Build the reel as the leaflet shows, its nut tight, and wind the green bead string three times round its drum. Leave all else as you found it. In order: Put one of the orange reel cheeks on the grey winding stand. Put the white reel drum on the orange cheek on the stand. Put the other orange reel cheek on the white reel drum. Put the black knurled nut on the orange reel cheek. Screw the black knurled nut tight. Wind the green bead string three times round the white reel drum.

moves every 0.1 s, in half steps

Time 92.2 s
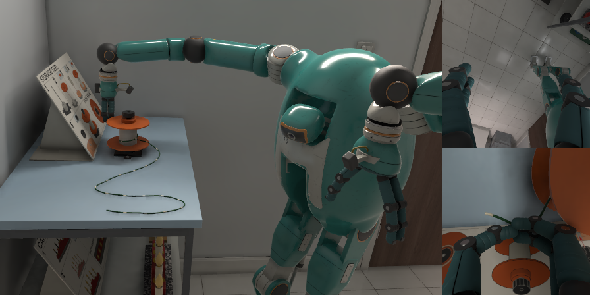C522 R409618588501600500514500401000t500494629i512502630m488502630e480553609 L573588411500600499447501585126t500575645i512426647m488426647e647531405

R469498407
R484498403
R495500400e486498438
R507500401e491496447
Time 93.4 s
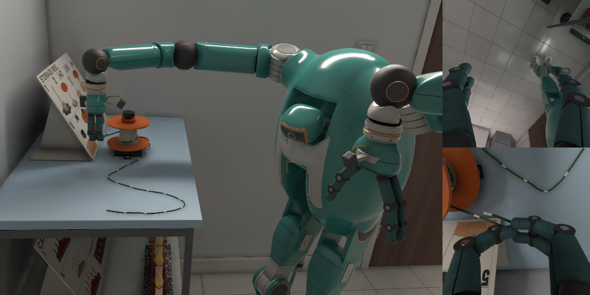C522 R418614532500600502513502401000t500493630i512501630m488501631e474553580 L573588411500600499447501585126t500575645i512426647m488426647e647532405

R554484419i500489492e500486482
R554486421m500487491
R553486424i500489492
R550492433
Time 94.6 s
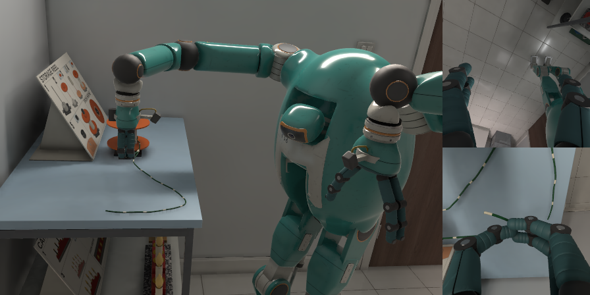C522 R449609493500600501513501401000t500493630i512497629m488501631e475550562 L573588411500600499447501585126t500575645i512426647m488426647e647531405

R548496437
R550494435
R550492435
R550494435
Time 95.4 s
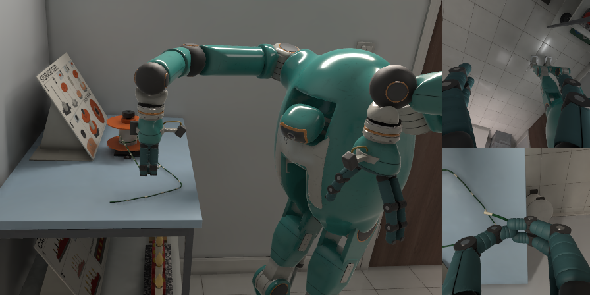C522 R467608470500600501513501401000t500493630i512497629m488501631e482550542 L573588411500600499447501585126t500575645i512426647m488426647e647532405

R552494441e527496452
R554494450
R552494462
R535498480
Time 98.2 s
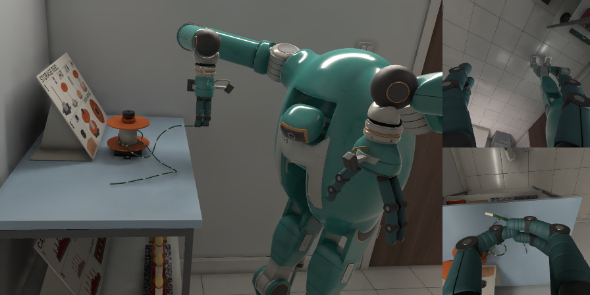C522 R493593525500600499514499401000t500495630i512496628m488503632e477540599 L573588411500600499447501585126t500575645i512426647m488426647e647531405

R486470605e549464614
R486470605e562460611
R486470605
R486472605
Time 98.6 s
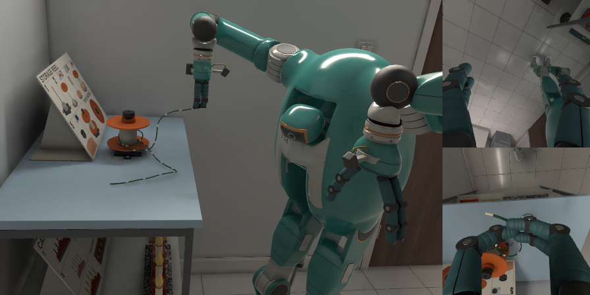C522 R490586551500600499514499401000t500495630i512495628m488503632e491533623 L573588411500600499447501585126t500575645i512426647m488426647e647531405

R486478605
R484486607
R486494608i500493494
R486498608
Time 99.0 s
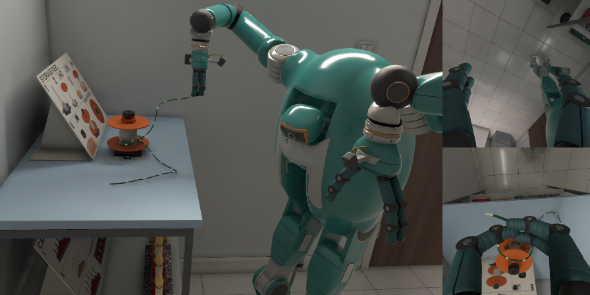C522 R487584574500600500514499401000t500495630i512495628m488503632e513524642 L573588411500600499447501585126t500575645i512426647m488426647e647531405

R481498609
R477500608e590478530
R466500604
R456500599m500484489
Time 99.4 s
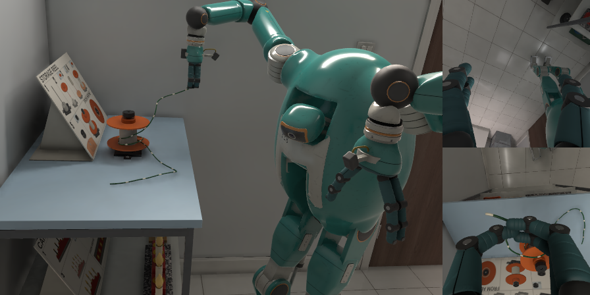C522 R480583597500600499514499401000t500496630i512495628m488503632e533519649 L573588411500600499447501585126t500575645i512426647m488426647e647531405

R447502594
R436500588
R425500579
R416500571
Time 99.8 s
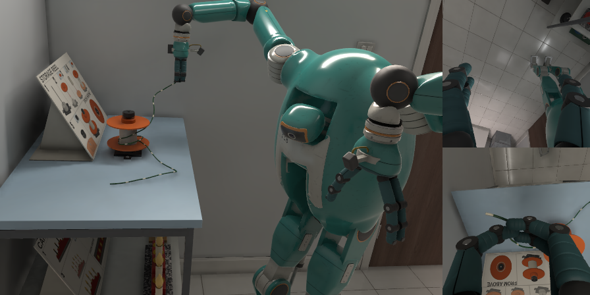C522 R466583615500600499514499401000t500496630i512495628m488503632e534518648 L573588411500600499447501585126t500575645i512426647m488426647e647532405

R411500562
R406500553503500500500
R399500540507500499500
R393500530510500499500
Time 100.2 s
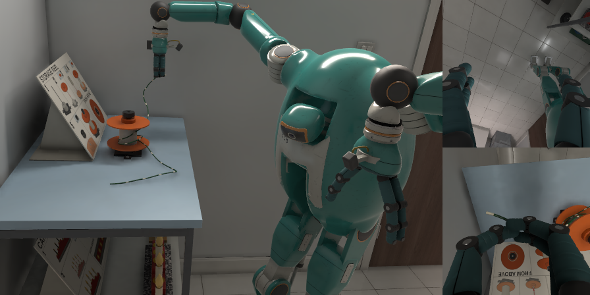C522 R445583626501600502514502401000t500496630i512495628m488503632e519523645 L573588411500600499447501585126t500575645i512426647m488426647e647532405

R391498518513500502500
R390498508512500505500
R391498494515500508500
R391500481520500511500e412532420
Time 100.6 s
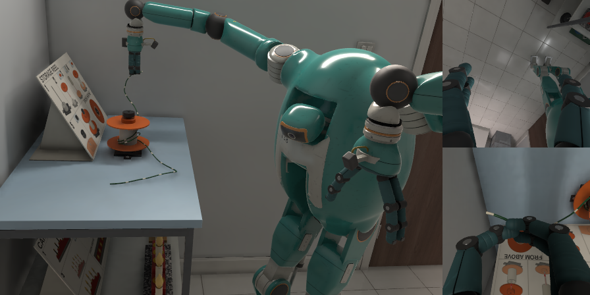C522 R422583628498599511514511402000t500496630i512495628m488503632e499533633 L573588411500600499447501585126t500575645i512426647m488426647e647532405

R392500467524500516500
R395496456524500521500
R401496448520500525500
R405498440517498528500
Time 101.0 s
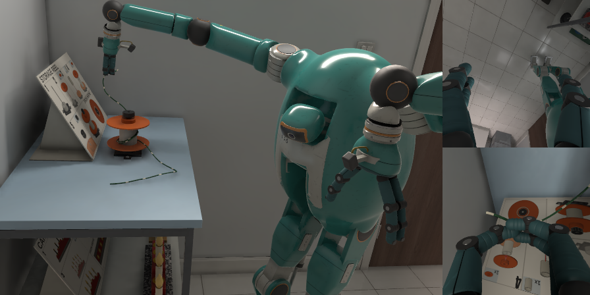C522 R400583620484595526511527404000t500496630i512495628m488503632e484537615 L573588411500600499447501585126t500575645i512426647m488426647e647532405

R411498429511496530500
R421498418504496531500
R434496409497496530500
R451498402491496526500
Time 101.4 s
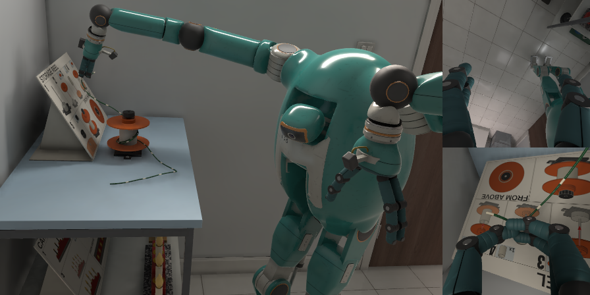C522 R384583602464590526508530405000t500496630i512495628m488503632e478540601 L573588411500600499447501585126t500575645i512426647m488426647e647532405

R475498395485494526500e504498510
R495500393483492526500
R509500394479492524500
R514500395473492521500
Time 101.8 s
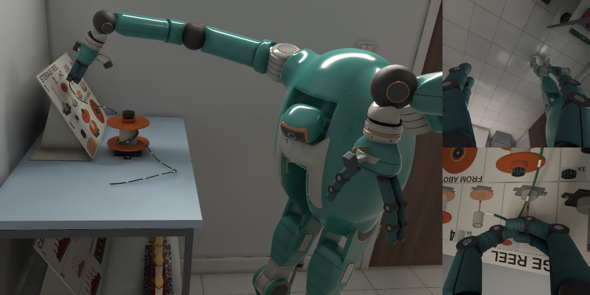C522 R383583579448584511508518402000t500496630i512495628m488503632e480540605 L573588411500600499447501585126t500575645i512426647m488426647e647532405

R514500397469490516500
R515500402467488508500
R515500405466488498500
R513500409467488492500
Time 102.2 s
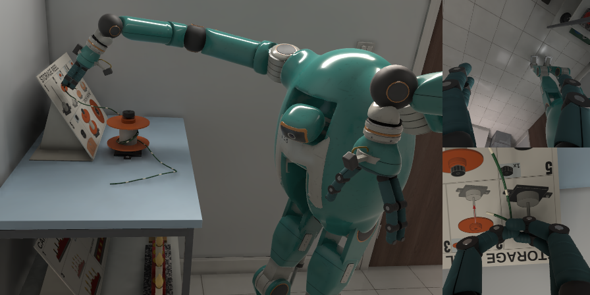C522 R386583560444582490514498401000t500496630i512495628m488503632e480542607 L573588411500600499447501585126t500575645i512426647m488426647e647532405

R510500417473490487500
R507502432481492485500
R506502461489496491500e492498475
R502500487
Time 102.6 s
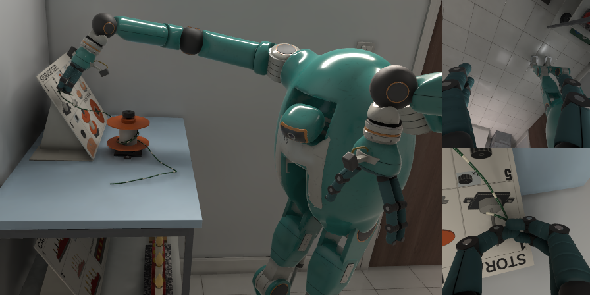C522 R388583545452584475518481403000t500496630i512495628m488503632e478544601 L573588411500600499447501585126t500575645i512426647m488426647e647532405

hold
hold
hold
R505504469496496490500
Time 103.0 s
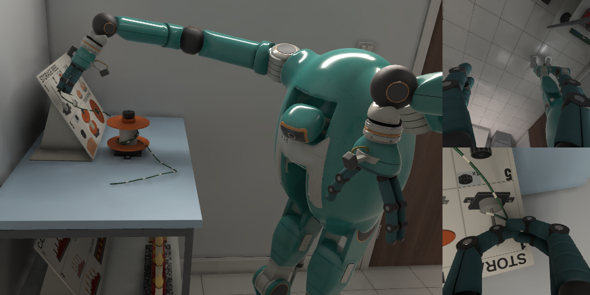C522 R388583545453584474518481404000t500496630i512495628m488503632e478543601 L573588411500600499447501585126t500575645i512426647m488426647e647532405

R510508438493494482500
R517510413495494476500
R526512405496496471500
R542514405499496472500
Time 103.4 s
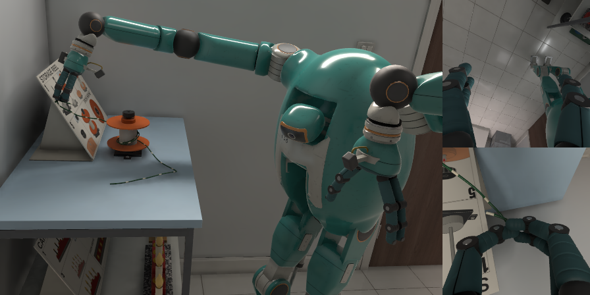C522 R393586526471591469518473405000t500496630i512495628m488503632e474544584 L573588411500600499447501585126t500575645i512426647m488426647e647532405

R558518415502496472500
R574518430508496472500
R585518445513498475500
R592518459518498479500e500496497
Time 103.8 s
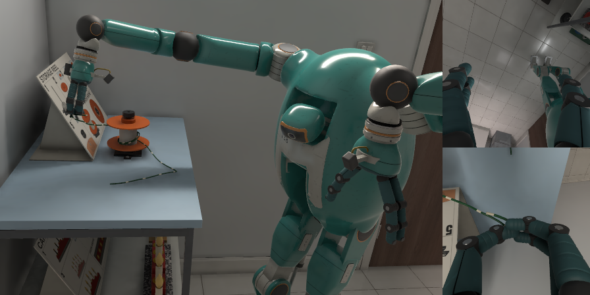C522 R410590512490596475515477404000t500496630i512495628m488503632e474545572 L573588411500600499447501585126t500575645i512426647m488426647e647532405

R598520470520498480500e498496507
R602520483521500484500e499500517
R604518494519500489500e500500524
R605518504518500493500e501500534
